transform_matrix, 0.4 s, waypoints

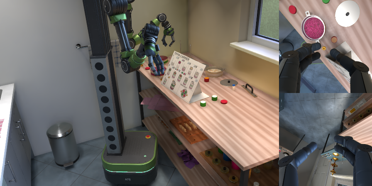R 352 -622 1233, 28 -42 -87, 36 88 -31, 36, tips 0 -27 145, 12 26 147, -12 26 147. L 369 346 1077, -10 13 -99, 96 -26 -13, 19, tips 0 18 146, 12 -18 147, -12 -18 147. Base. Camera 461 -1870 1762, -15 88 -45, 99 12 -9
right matrix: -0.892 0.356 0.277 0.352 0.222 0.882 -0.416 -0.622 -0.393 -0.310 -0.866 1.233; gripper: 0.036; thumb: 0.000 -0.027 0.145; index: 0.012 0.026 0.147; middle: -0.012 0.026 0.147
left matrix: 0.269 0.958 -0.105 0.369 0.959 -0.255 0.127 0.346 0.095 -0.135 -0.986 1.077; gripper: 0.019; thumb: 0.000 0.018 0.146; index: 0.012 -0.018 0.147; middle: -0.012 -0.018 0.147
base: 0.000 0.000 0.000

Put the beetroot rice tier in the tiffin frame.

right matrix: -0.893 0.356 0.277 0.351 0.223 0.882 -0.416 -0.621 -0.392 -0.309 -0.866 1.234; thumb: 0.000 -0.027 0.146
left matrix: 0.211 0.972 0.100 0.395 0.948 -0.228 0.220 0.476 0.237 0.049 -0.970 1.089; thumb: 0.000 0.019 0.146; index: 0.012 -0.017 0.146; middle: -0.012 -0.017 0.146
